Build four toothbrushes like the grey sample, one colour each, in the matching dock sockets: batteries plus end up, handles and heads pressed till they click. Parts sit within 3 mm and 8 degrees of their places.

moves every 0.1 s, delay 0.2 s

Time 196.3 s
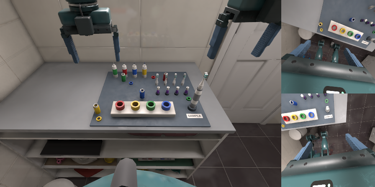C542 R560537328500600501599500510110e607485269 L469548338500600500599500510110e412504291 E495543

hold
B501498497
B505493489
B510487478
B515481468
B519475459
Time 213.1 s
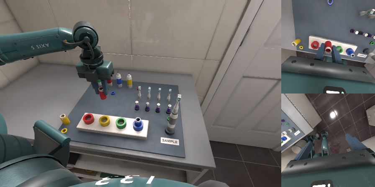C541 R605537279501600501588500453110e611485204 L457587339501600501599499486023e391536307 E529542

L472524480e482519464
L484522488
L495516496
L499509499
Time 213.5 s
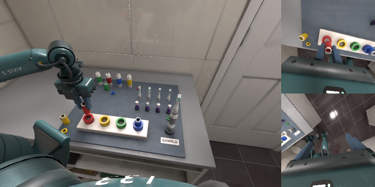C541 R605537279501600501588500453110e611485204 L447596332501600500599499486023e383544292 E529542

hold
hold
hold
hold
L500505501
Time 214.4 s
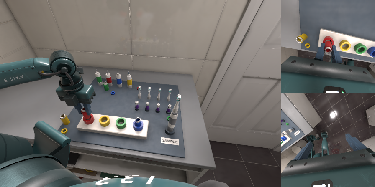C541 R605537279501600501588500453110e611485204 L447602332501600500599499486023e383544292 E529542

L500513500
L500511500
L500507500
hold
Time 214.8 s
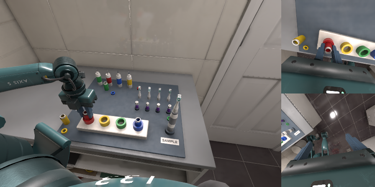C541 R605537279501600501588500453110e611485204 L447607332501600500599499486023e383543293 E529542

hold
hold
L500502500500500500512
hold
hold
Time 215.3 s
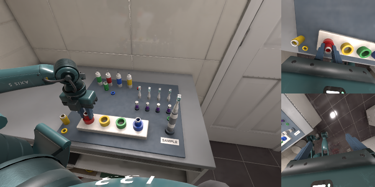C541 R605537279501600501588500453110e611485204 L447607332500600500599500486029e383543293 E529542

hold
L500494500
L500486500
L495478500500500500504
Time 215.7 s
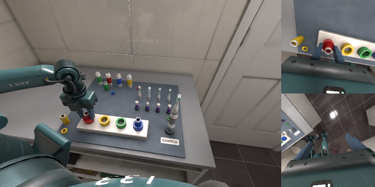C541 R605537279501600501588500453110e611485204 L447607332500600500599500486035e383543293 E529542

L485471501
L472476501e492513476
L458490502e490518465
L452505502e492516463
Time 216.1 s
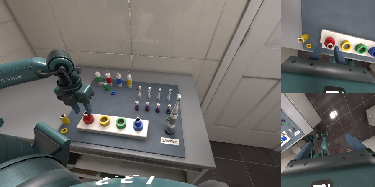C541 R605537279501600501588500453110e611485204 L443596333501600501599500486039e381546286 E529542

L454516502e494511466
L467520501e497507477
L483517501e499503489
L494512500500500501500e500501497
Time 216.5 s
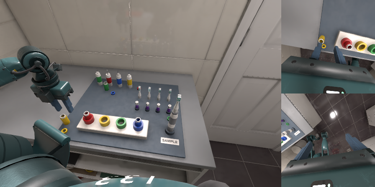C541 R605537279501600501588500453110e611485204 L424599333501600500599499486039e378552272 E529542

hold
hold
hold
hold
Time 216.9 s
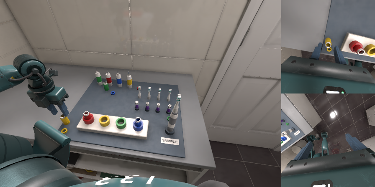C541 R605537279501600501588500453110e611485204 L421603333500600500599500486039e378552271 E529542

hold
L500507500
L500513500
L500516501
L500516501
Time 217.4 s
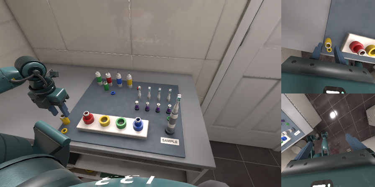C541 R605537279501600501588500453110e611485204 L421607333500600500599500486039e378552271 E529542

L500514500
L500510500
L500505500
hold
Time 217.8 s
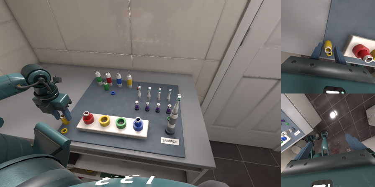C541 R605537279501600501588500453110e611485204 L421612333500600500599500486039e378551272 E529542

hold
L501500500500500500460
hold
L500500500
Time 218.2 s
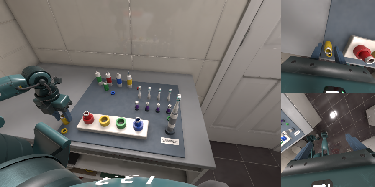C541 R605537279501600501588500453110e611485204 L421613333500600500599500486031e378551272 E529542

hold
hold
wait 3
L501491500e501504500
L502482500
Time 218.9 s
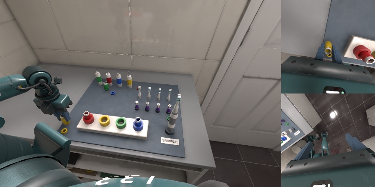C541 R605537279501600501588500453110e611485204 L421613333500600500599500486023e378551272 E529542

L509471499
L518463498
L530462498e504495524
L539467497e507493533
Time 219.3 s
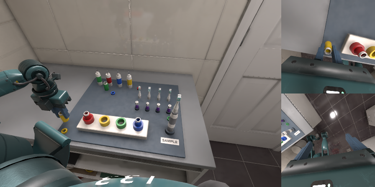C541 R605537279501600501588500453110e611485204 L424603333500600501599500486023e379551274 E529542

L546475497
L550483496
L552491495
L551499495
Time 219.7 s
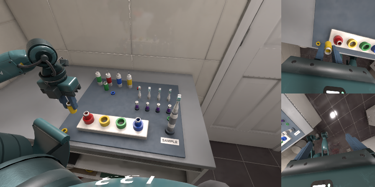C541 R605537279501600501588500453110e611485204 L441590332500600500599501486023e382545290 E529542

L543511496
L533521497
L519521499
L507517501
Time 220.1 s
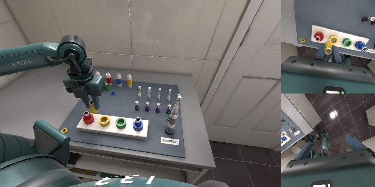C541 R605537279501600501588500453110e611485204 L463593330499600500599501486023e392537307 E529542

L501509501
L499503500
hold
hold
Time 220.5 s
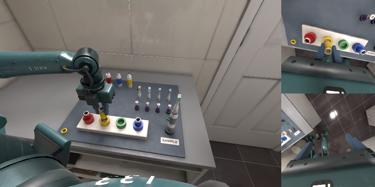C541 R605537279501600501588500453110e611485204 L465598330500600500599500486023e393537309 E529542

hold
L499505500
L498511499
L499512499
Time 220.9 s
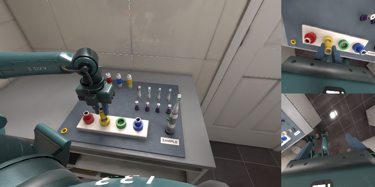C541 R605537279501600501588500453110e611485204 L464599330500600500599500486023e393537309 E529542

L500510500
L500511500
L500513500
L500511500
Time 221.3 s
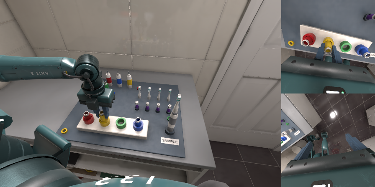C541 R605537279501600501588500453110e611485204 L464604330500600500599500486023e393538309 E529542

L500508500
hold
hold
hold
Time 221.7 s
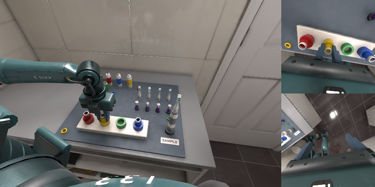C541 R605537279501600501588500453110e611485204 L464607330500600500599500486023e393538309 E529542

L500501500500500500512
hold
hold
hold
L500495500
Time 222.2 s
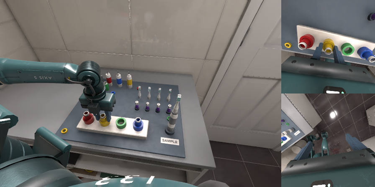C541 R605537279501600501588500453110e611485204 L464607330500600500599500486035e393538309 E529542

L500486500
L499478506500498500504
L497474517500494500500
L494476531500491500500
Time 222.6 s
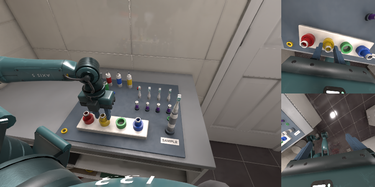C541 R605537279501600501588500453110e611485204 L464602331500600500599500487038e393538309 E529542

L492483542499489500500e508491507
L491490550500486500500
L491495552500485500500
L490499552500485501500
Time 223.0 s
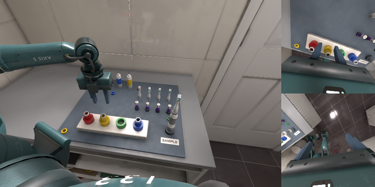C541 R605537279501600501588500453110e611485204 L461594348500600500600500504039e395535311 E529542

L490502552501485501500
L491506552501485500500
L491509552500485500500
L491512549500487500500
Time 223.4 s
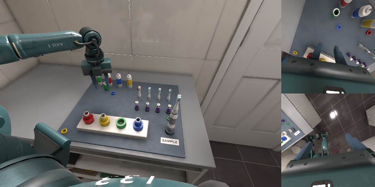C541 R605537279501600501588500453110e611485204 L456595374500600499596500529039e402533319 E529542

L492516543501489500500e525499518
L494518531501493501500
L497517516501496501500
L499513505
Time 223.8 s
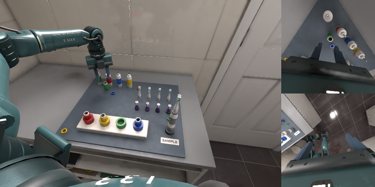C541 R605537279501600501588500453110e611485204 L453601390500600499590501543039e413532327 E529542

hold
L500501500501500500500
hold
hold
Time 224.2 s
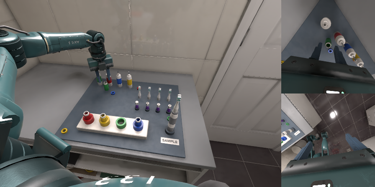C541 R605537279501600501588500453110e611485204 L453604390500600500590500544039e414533328 E529542

hold
L501507500
L501514500
L501517499
L501517500
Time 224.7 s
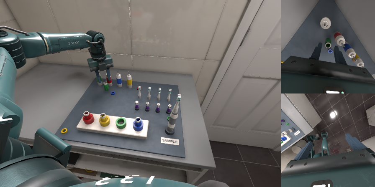C541 R605537279501600501588500453110e611485204 L453607390500600500590500543039e414534328 E529542

L500514500
L500510500
L500505500
hold
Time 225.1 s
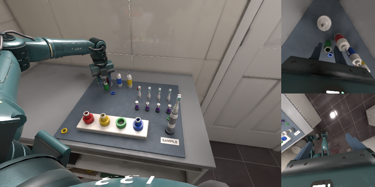C541 R605537279501600501588500453110e611485204 L453612390500600500590500544039e415537329 E529542

hold
L500500500500500500460
hold
hold
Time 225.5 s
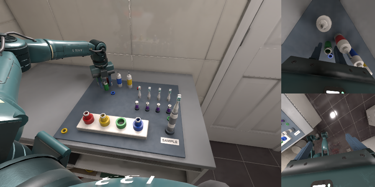C541 R605537279501600501588500453110e611485204 L453613390500600500590500544036e415537329 E529542

hold
hold
hold
hold
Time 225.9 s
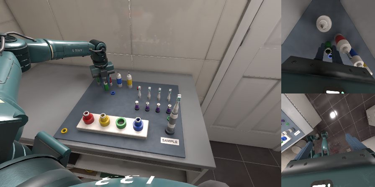C541 R605537279501600501588500453110e611485204 L453613390500600500590500544023e415537329 E529542

hold
L501494498500501500500
L503486495500502500500
L507481484500504500500
L512480472500507500500
L516481464500509500500
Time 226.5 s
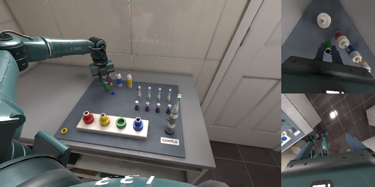C541 R605537279501600501588500453110e611485204 L455608387500600500591500540023e413535327 E529542

L518483460499510500500
L519485457499512500500
L520487456499513500500e489496491
L520489456499513499500e492496493
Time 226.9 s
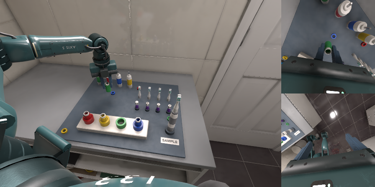C541 R605537279501600501588500453110e611485204 L462600370500600500597500526023e406533322 E529542

L519490456499513500500e496496496
L520491455499513500500
L520492455499513500500
L520495456499512500500
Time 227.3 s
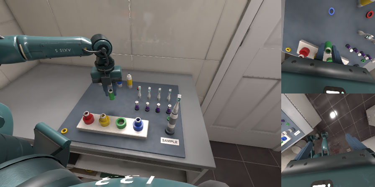C541 R605537279501600501588500453110e611485204 L471596350500600500600500506023e403532319 E529542

L520497457500511500500
L518501462500509500500
L514506470499506499500
L508510482499504499500
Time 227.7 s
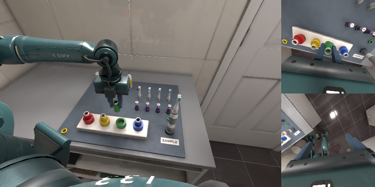C541 R605537279501600501588500453110e611485204 L480595330500600501599500488023e406531322 E529542

L503511493
L501507499e502498501
hold
hold
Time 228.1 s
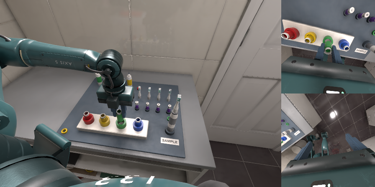C541 R605537279501600501588500453110e611485204 L482598327500600500599500486023e407531323 E529542

L500500500
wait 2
L500505500
L499510500
L499511500
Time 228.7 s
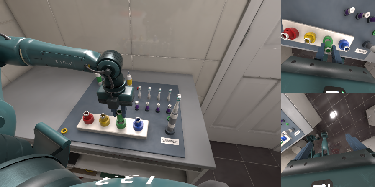C541 R605537279501600501588500453110e611485204 L482598327500600500599500486023e408531323 E529542

L499509500
L500511500
L500513500
L500511500
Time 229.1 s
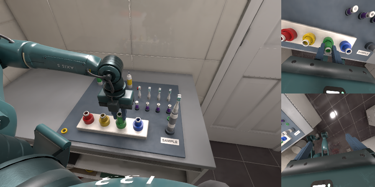C541 R605537279501600501588500453110e611485204 L482603327500600500599500486023e408532323 E529542

L500507500
L500503500
hold
hold
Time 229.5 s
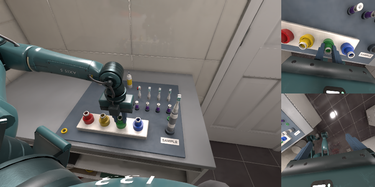C541 R605537279501600501588500453110e611485204 L482607327500600500599500486023e408533324 E529542

L500501500500500500512
hold
hold
hold
L500495500
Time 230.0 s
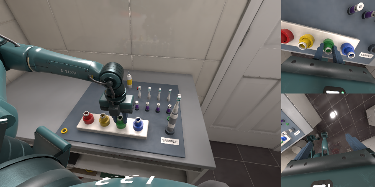C541 R605537279501600501588500453110e611485204 L482607327500600500599500486035e409534324 E529542

L500488500
L502480503500500500492
L505473508
L511475518
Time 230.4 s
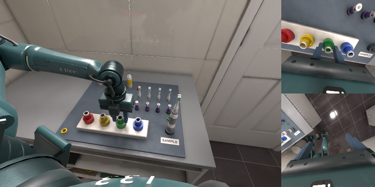C541 R605537279501600501588500453110e611485204 L482602328500600500599500486035e408532323 E529542

L517484530e520488511
L522494538
L524503541
L522511538
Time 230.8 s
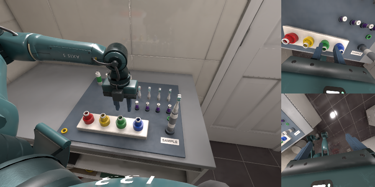C541 R605537279501600501588500453110e611485204 L487595337500600500599500486027e415528328 E529542

L519517532
L513518522
L506516511
L501511503
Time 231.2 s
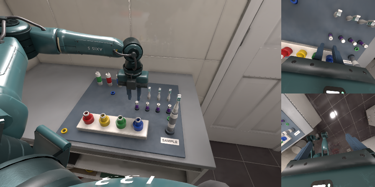C541 R605537279501600501588500453110e611485204 L496600352500600499599500486027e426530333 E529542

hold
hold
hold
hold
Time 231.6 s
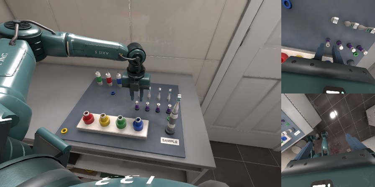C541 R605537279501600501588500453110e611485204 L497603354500600500599500486027e427531334 E529542

hold
L500506500
L500513500
L500517500e505502502
L500516500e505503502
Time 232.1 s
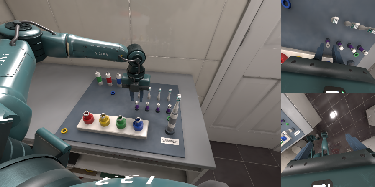C541 R605537279501600501588500453110e611485204 L497606354500600500599500486027e427532334 E529542

L500507500
L499499500500500500500
hold
hold
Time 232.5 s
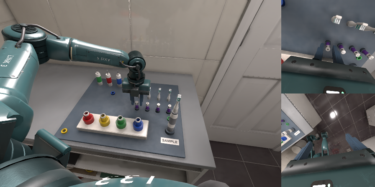C541 R605537279501600501588500453110e611485204 L497610354500600500599500486027e428533334 E529542

L500500500500500500472
hold
hold
hold
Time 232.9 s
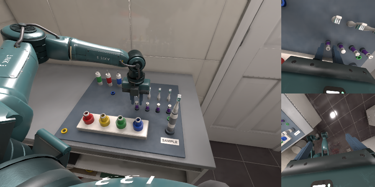C541 R605537279501600501588500453110e611485204 L497610354500600500599500486013e428533334 E529542

hold
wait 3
L500495500
L499489499
L494482497
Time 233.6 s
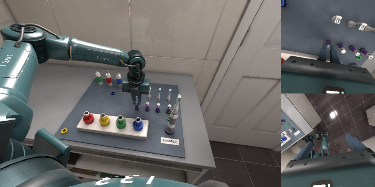C541 R605537279501600501588500453110e611485204 L497609354500600500599500486012e427532334 E529542

L487477494
L476474489
L465473485
L458475482
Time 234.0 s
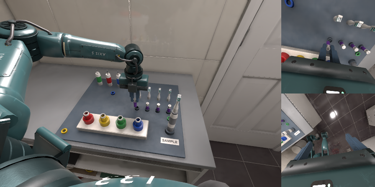C541 R605537279501600501588500453110e611485204 L491599351500600500599500486012e420530330 E529542

L456478481
L455480481
L454482481
L454485480
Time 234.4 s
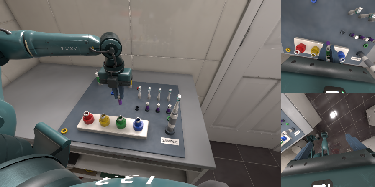C541 R605537279501600501588500453110e611485204 L475590344501600500599499486012e401532317 E529542

L454488480
L458494482
L465500485
L479507491
